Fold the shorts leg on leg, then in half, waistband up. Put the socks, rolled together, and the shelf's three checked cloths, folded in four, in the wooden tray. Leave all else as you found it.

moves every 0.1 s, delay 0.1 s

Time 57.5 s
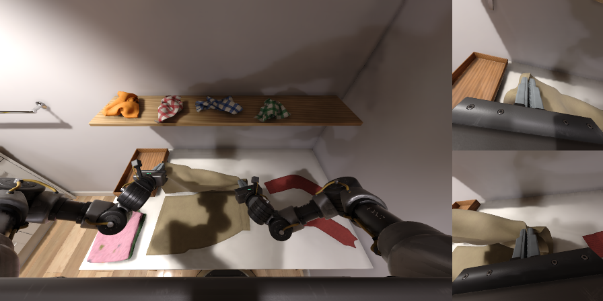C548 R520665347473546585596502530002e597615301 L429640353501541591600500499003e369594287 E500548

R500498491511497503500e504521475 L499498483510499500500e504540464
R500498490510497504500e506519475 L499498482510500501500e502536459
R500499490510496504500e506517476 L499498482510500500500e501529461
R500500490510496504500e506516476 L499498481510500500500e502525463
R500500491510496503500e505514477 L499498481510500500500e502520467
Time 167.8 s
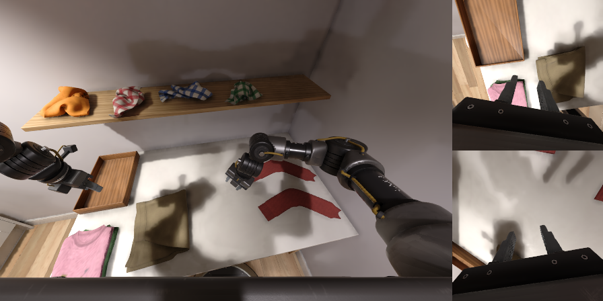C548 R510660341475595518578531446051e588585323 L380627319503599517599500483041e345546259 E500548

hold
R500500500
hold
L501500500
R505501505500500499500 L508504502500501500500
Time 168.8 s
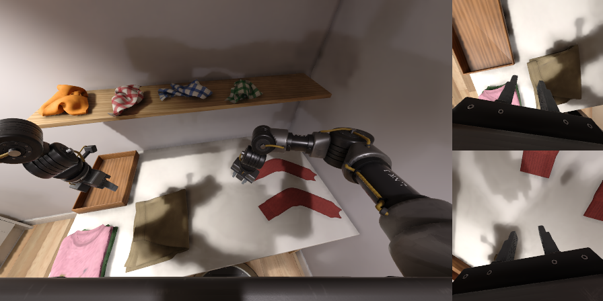C548 R521659349485598516581522445044e589578325 L395634323504598517597501475038e350544273 E500548

R524500520498500492500e495486505 L540516509501507499500
R522500518499500492497e492482506 L539516509501507499500
R521500517499500492500e492484505 L539515508501507499500
R519500516499501492500e489486505 L540515508501507499500
R516500514498501492500e485489505 L541514508501507500497
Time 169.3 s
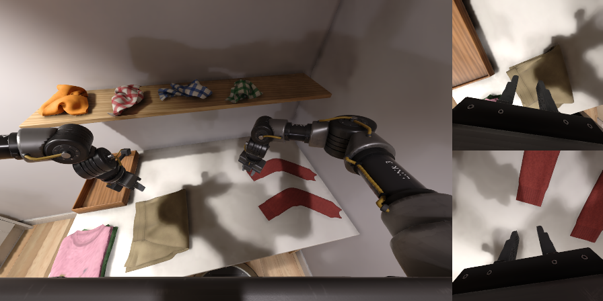C548 R532660359498599513582509444038e586571328 L415642327507598518593500463038e359546290 E500548

R513500512498501492500e485489504 L540513508501507500500
R511500511499503494500e487492503 L540513508501507499500
R509502509500507498497e493497502 L539512508501507499500
R507503508500509500500e498501500 L542511507502507499500
R507506508499510500500 L542510505502507499500
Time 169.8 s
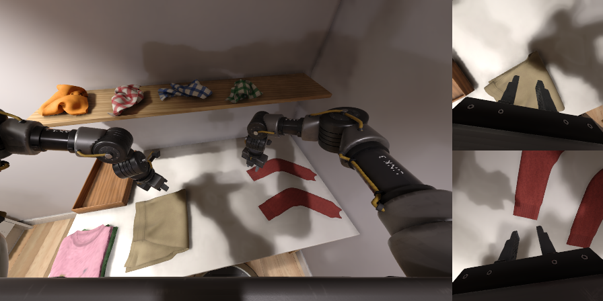C548 R538660365508599511578500438035e580566329 L437649332510598518587500451035e375550308 E500548

R506508508499511501500 L542509504502508498500
R505510507499511501500 L542509502503509497500
R505511506500510501500 L542509499503509497500
R504512505500510501500 L542508497503508497500e532510516
R504514505500511501500 L544507496503508498500
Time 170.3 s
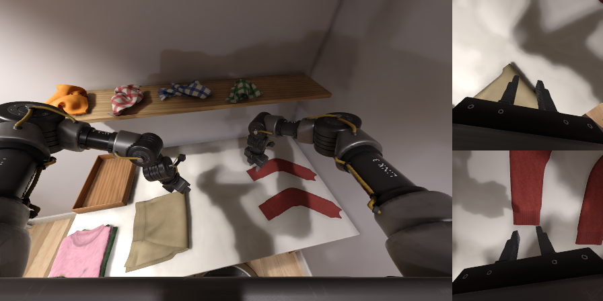C548 R541666369508599507563500422035e578571329 L462654332517596521578499437035e396557322 E500548

R504516504499511501500 L545507494502508498500
R503517504499510501500 L545507493502509497500
R501516503500510500500 L544507493503509497500
R500514501500509500500 L543508492503508498500
R500509500500506500500 L543507492503508498500
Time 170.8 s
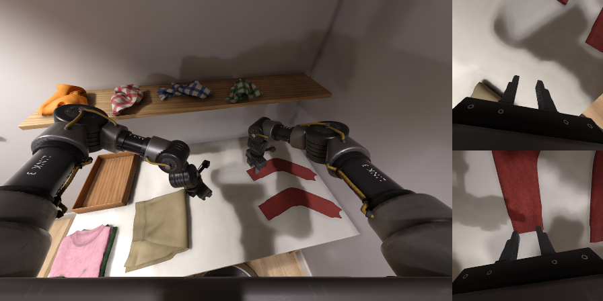C548 R542674370508600505549500413035e574577328 L483658329524595522568499427035e411563327 E500548

R501506500500503500500 L544508492503508497500e535512505
R501502500 L544508493502508497500
L542509494502507498500
L542509494502505498500
L542510493502504497500
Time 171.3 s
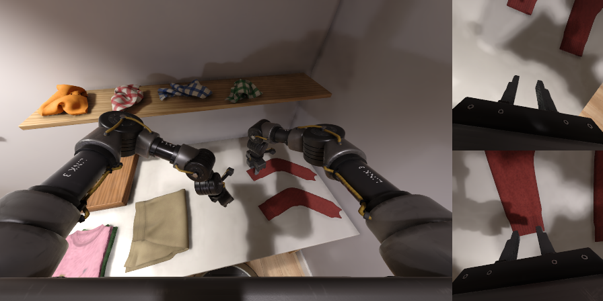C548 R542676370508600504545500411035e572579327 L507663326531593522557500418035e430570330 E500548

L542511494501504497500
L542511494501504498500
L542511493502504498500
L542511493502504497500e534512492
L542512492501504497500e532511491
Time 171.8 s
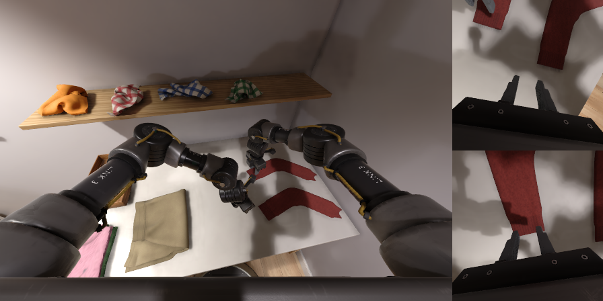C548 R542676370508600504545500411035e572579327 L530669322536591521551500414035e449578327 E500548

L540512493501504498500
L540512492502504498500
L533509494502503498500
L524507495501502498500
L512504497
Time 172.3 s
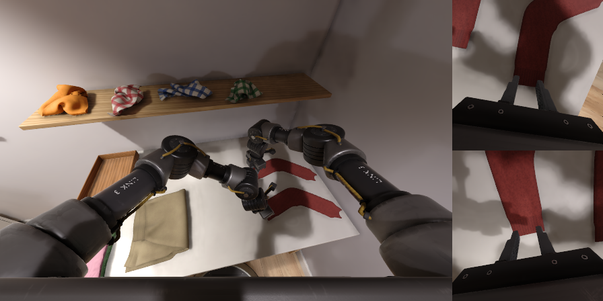C548 R542676370508600504545500411035e572579327 L550675318541589521545500411035e466585321 E500548

hold
hold
hold
hold
R500501500 L500501501
R499504500 L499503501e497506499
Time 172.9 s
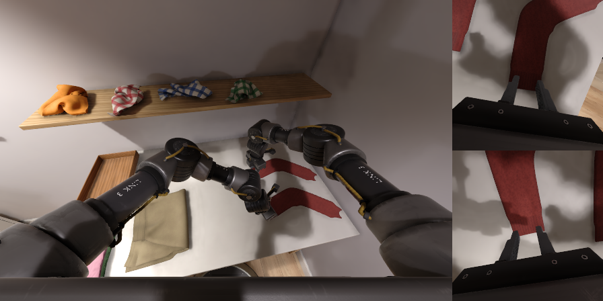C548 R542676370508600504545500411035e572579327 L552676318542588521545500411035e469586320 E500548

R498506499 L499505500e495510498
R498506499 L499505500e496510497
R498505499500500501500 L499505500e497506498
R498505499 L499505500e497505498
R499505499 L499505500
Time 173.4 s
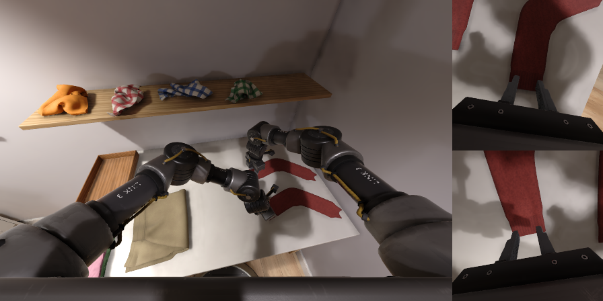C548 R542679370507600504545500411035e571581327 L552679318542588521545500411035e467590318 E500548

R499505500 L499505500
R499506500 L499505500
R498506500 L499504500
R499505500 L499504500
R499505499 L499505500
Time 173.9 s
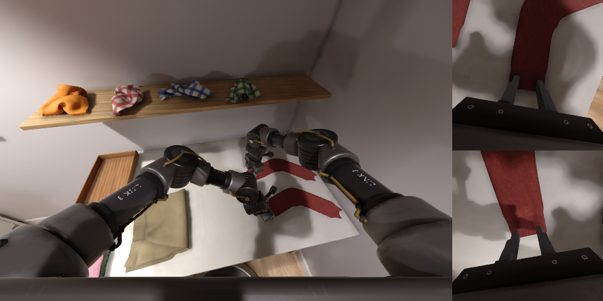C548 R541682370507600504545500411035e569583326 L551681318542588521545500411035e467592318 E500548

R499505499 L499504500
R498505499 L500504500
R499503500
L500501500
hold
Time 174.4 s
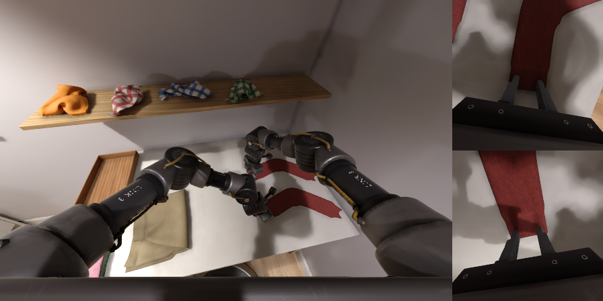C548 R540684370507600504545500411035e568584326 L551683318542588521545500411035e467593317 E500548

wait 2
R500500500
R500502500 L500501500
R500503500 L501502500
R500503500 L501502500
R500502500 L501502500
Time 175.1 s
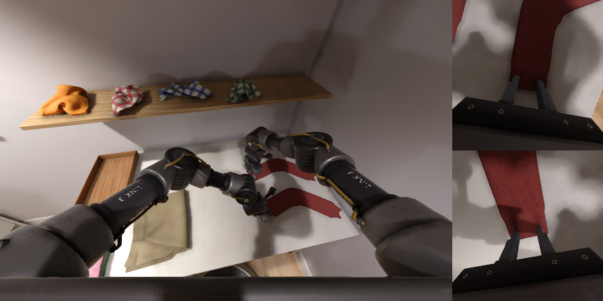C548 R540685370507600504545500411035e567585326 L551684319542588521545500411035e467593317 E500548

R500502500500500500496 L501502501500500499495
R500503500 L501502501
R500503500 L500502501500500500494
R500503499 L501502500
R500503499 L501502500
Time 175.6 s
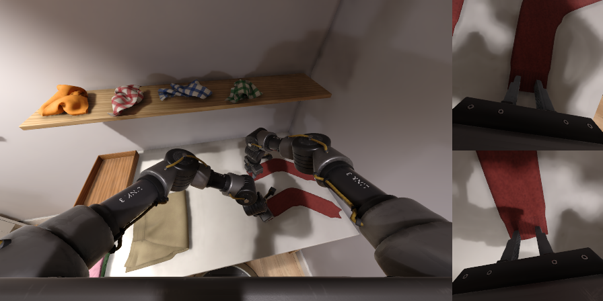C548 R541686370507600504545500411031e566586325 L552685319542588521545500411029e467594316 E500548

L501502500
L501502501
L501502501
hold
R500503500
L501503501
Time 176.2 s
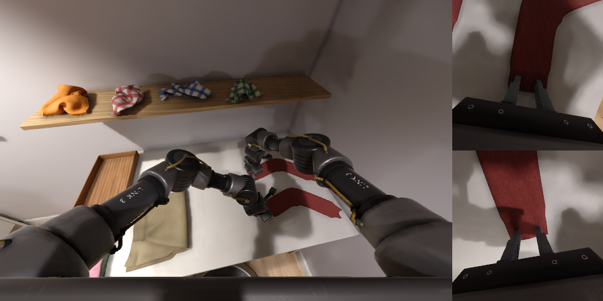C548 R541686370507600504545500411031e566586326 L552685319542588521545500411029e468594316 E500548

hold
L500502500
hold
R500504499 L500503501
hold
R500503500
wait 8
R500504500
hold
R500503499
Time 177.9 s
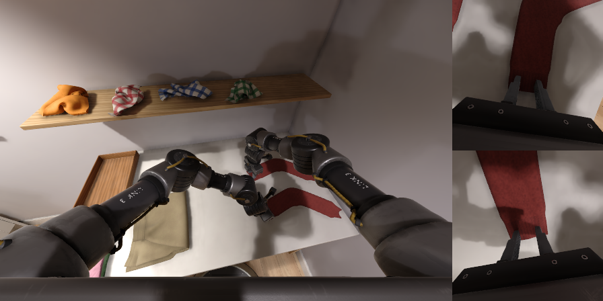C548 R541686370507600504545500411031e566586326 L552685319542588521545500411029e468594317 E500548

L501503501
hold
R500504500
L500503500
R500503500
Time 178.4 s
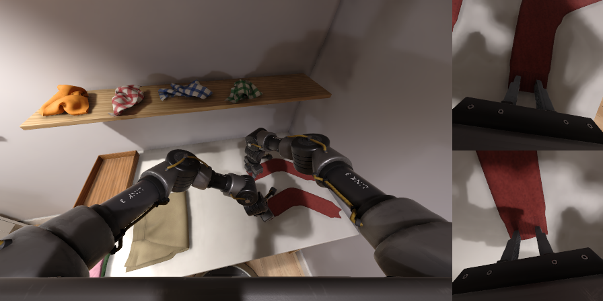C548 R541686370507600504545500411031e566586326 L552685319542588521545500411029e468594316 E500548

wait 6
R500504500 L500504501
hold
R500503500 L500503500
hold
hold
R500504500
hold
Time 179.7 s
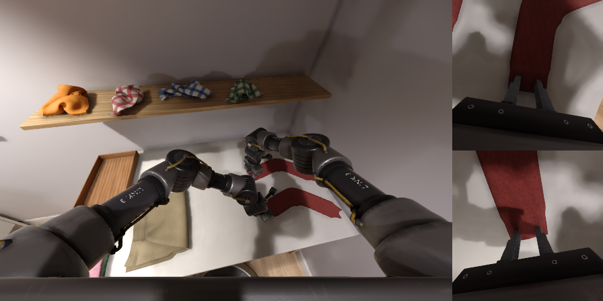C548 R541686370507600504545500411031e566586326 L552685319542588521545500411029e468594316 E500548

R500503500
L500504501
hold
L500503501
R500504500500500500494 L500503501500500500496
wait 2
R500503500
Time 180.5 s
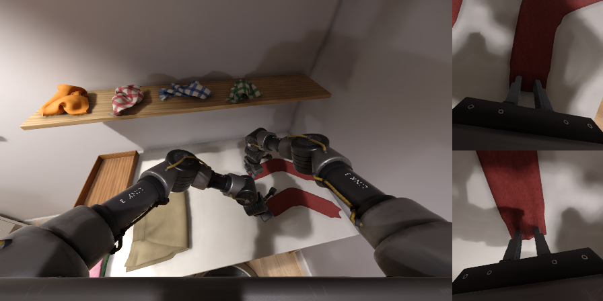C548 R541686370507600504545500411025e566586326 L552685319543588521545500411025e468595317 E500548

R500503500500500500496 L500504501500500501496
hold
R500504500500501500495 L499503500500500501495
hold
R500503500500500500496 L500503501500500500495
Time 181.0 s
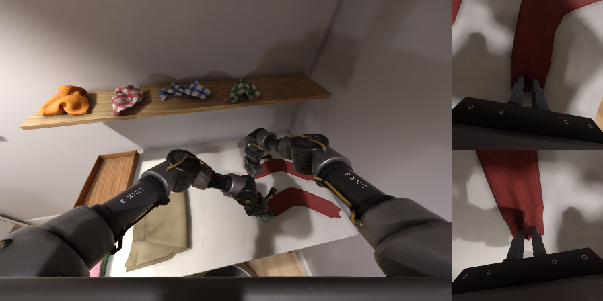C548 R540686370508600504544500410017e565586326 L552685319542588521545500411017e468594316 E500548

L500504501
R501503500500500500496 L499504501500500500497
L499503501
R501504500500500500497 L499503501499500501497
L499504501
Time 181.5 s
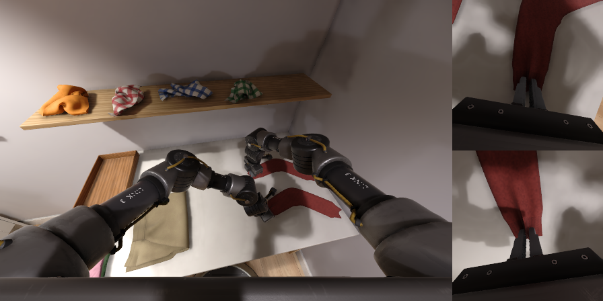C548 R541686370507600504545500410004e566586326 L552685319543588521545500410004e468594316 E500548

hold
R500503500
hold
R500504500500500500490
hold
hold
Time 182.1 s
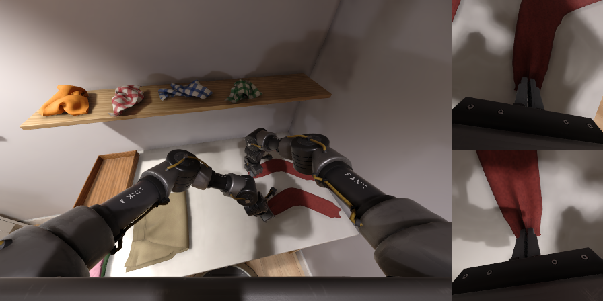C548 R541686370507600504545500411004e566586326 L552685319542588521545500410004e468594317 E500548

R501503500
hold
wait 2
R500504500 L499503501
hold
hold
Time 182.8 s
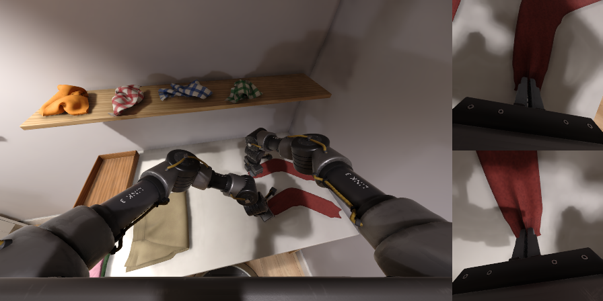C548 R541686370507600504545500411004e566586326 L553686319542588521545500410004e468594316 E500548

R500503500 L500504501
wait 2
L499503501
hold
L500504501
hold
L499503501
R501504500
hold
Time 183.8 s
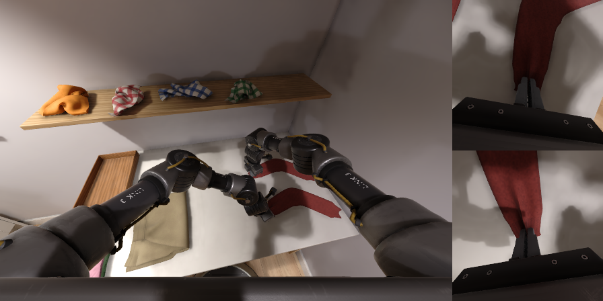C548 R541686370507600504545500411004e566586326 L553685319542588521545500410004e468594316 E500548

L499504501
R500503499
hold
hold
R500504500
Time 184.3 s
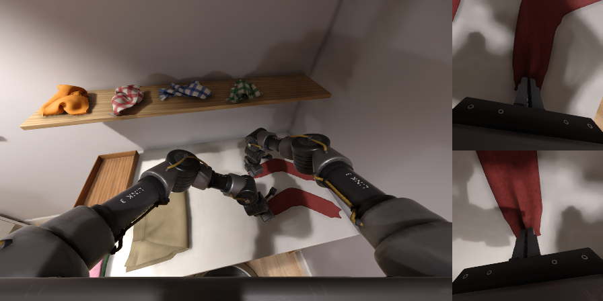C548 R541686370507600504545500410004e566586326 L553685319542588521545500410004e468594316 E500548

hold
hold
R501503500 L499503501
hold
L500504501
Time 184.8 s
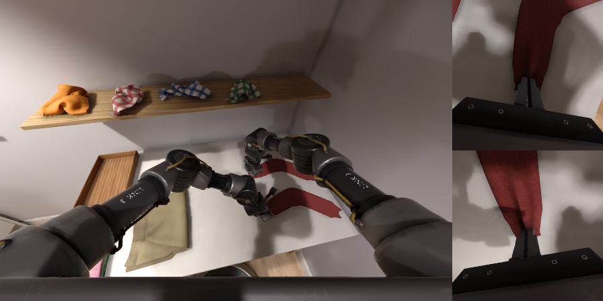C548 R541686370507600504545500411004e566586326 L553685319542588521545500410004e468594316 E500548

hold
L499503501
R500504500
hold
L499504501
hold
R500503500
hold
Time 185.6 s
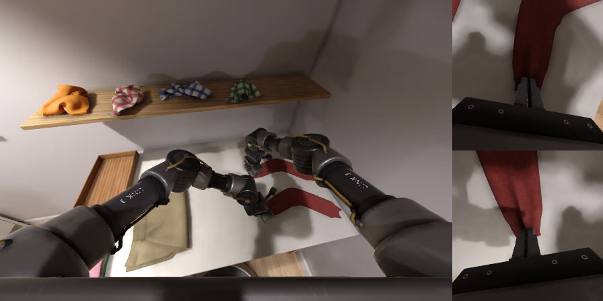C548 R541686370507600504545500411004e566586326 L553685319542588521545500410004e468595316 E500548

hold
hold
R501504500 L499503501
hold
R500503500
L499504501
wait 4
R500504500
hold
L499503501
hold
R500503500 L500504501
hold
hold
R502498499 L495500501
R504491498500500499500 L489495501
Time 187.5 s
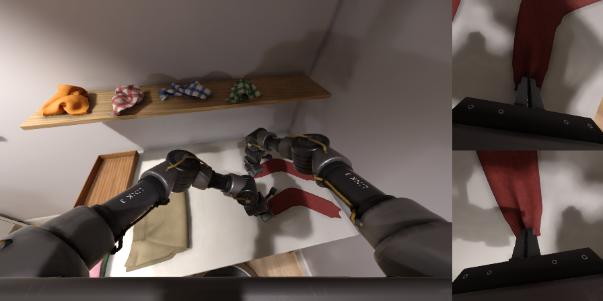C548 R541686370507600504545500411004e566586326 L553685319542588521545500410004e468595316 E500548

R505483498501500498500 L484492501
R506478497501500497500 L481491500
R506476496501500497500 L479493500501501500500
R507476496501500497500 L478497502501502500500
R508476496501500497500 L478500504500502499500
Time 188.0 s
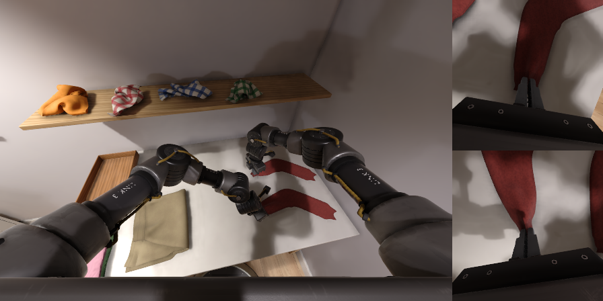C548 R544676369512599506545500411004e575579327 L543682319542588521544501410004e457591321 E500548

R507477496501500497500e511480504 L477500505500503499500
R507476496501501497500e508477505 L476500505500503500500
R507477495500501497500e506476504 L477499505500503499500
R508476495501501497500e505475504 L476500506500503499500
R508477495501500497500e505474503 L476500506
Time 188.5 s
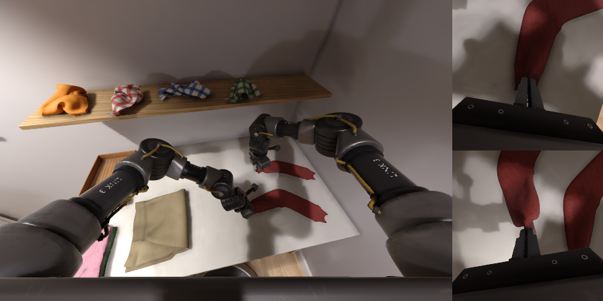C548 R548663366517598508544500410004e580566330 L530681322545587519539500408004e444589324 E500548

R509477495501500497500e504474503 L476500507500502500500
R509477494501501497500e504474502 L475500508500503499500
R509477493501501497500e502472502 L475500507500503499500
R509476493501501497500e501470500 L475500506500503500500e486497500
R508476493501501497500e502471499 L476500505500503499500
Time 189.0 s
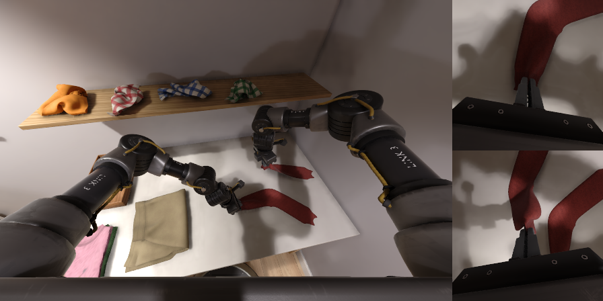C548 R552652364522597511543500410004e582555330 L518681326546587518535500406004e433587325 E500548

R509477492501501497500e499473499 L476500505500503499500
R509477492500501497500e499471498 L475499506
R508477492501501497500 L476499505500502500500
R507479490501500497500 L476502504500502500500
R507478491501500497500e500477496 L477500505500502500500
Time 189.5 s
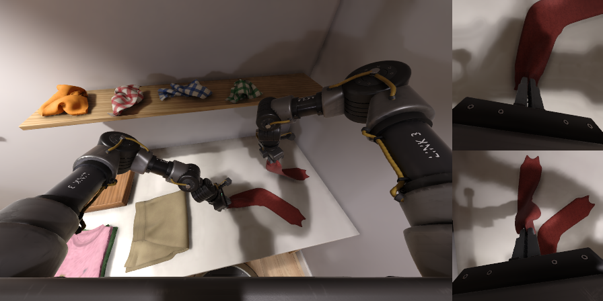C548 R557638359528595513542500409004e584538329 L504681329547587515530500405004e418583324 E500548

R507480490501501497500e496475496 L476500504500502500500
R506480489501502497500e497477496 L476500504500502500500e475500493
R505480487500503497500e496477495 L475500504500502500500e473504490
R505480486500503497500e495475494 L476501504500503500500e476501492
R506480485501502497500e498477493 L476500504
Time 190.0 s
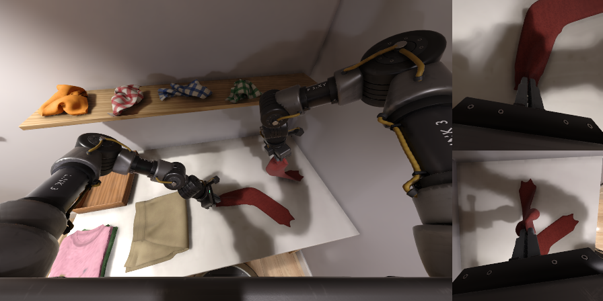C548 R560628354533593514540500408004e582527327 L492681331548587514527500404004e408583321 E500548

R506481484501502497500e500481494 L476500504500502500500
R506482483501502497500e498479493 L476500504500502500500
R506483483500502498500e495476491 L477501505500502500500
R504486486500502498500e496482493 L482501503
R502490490500502498500e498489496 L487500502500501500500
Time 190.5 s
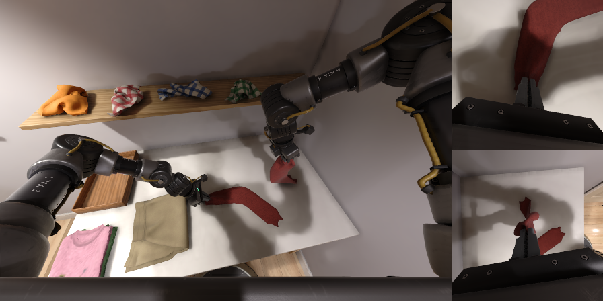C548 R563617345538591515536500407004e581513322 L478682333548587512523500403004e396580318 E500548

R502495494 L493500501
hold
hold
hold
hold
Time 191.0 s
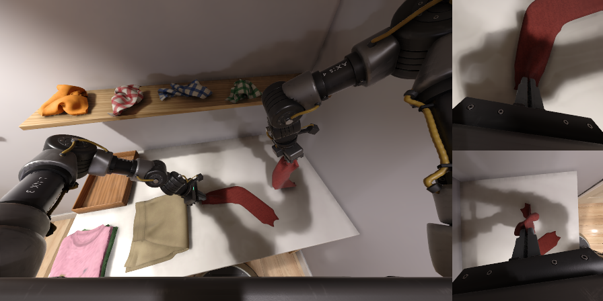C548 R564615343539591514535499406004e580512322 L476682334548587512523500403004e395580317 E500548

hold
hold
hold
hold
R500500500
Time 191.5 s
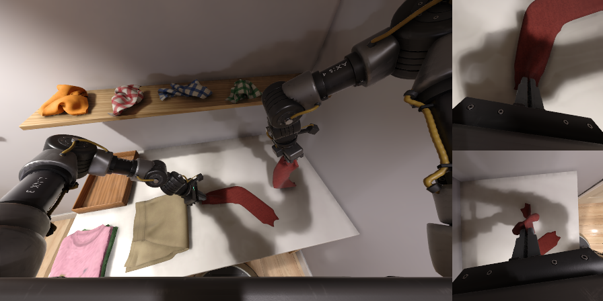C548 R564615343539591514535499406004e580512322 L476682334548587512523500403004e395580317 E500548

hold
R500499500
R500494499500501500500
R499488497
R499482495500502500500
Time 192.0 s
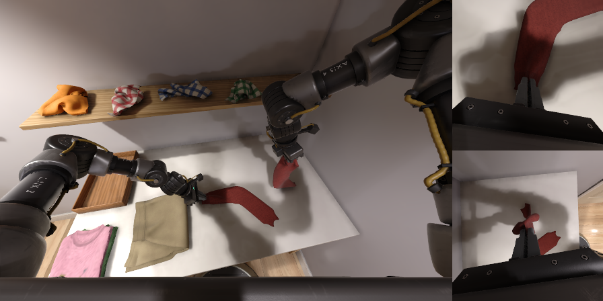C548 R564614343540591514535499406004e581512321 L476682334548587511523500403004e395580317 E500548

R499479493e497478488
R499478491500502500500e493473485
R498479490500503500500e495477487
R498480489
R499482489500502500500
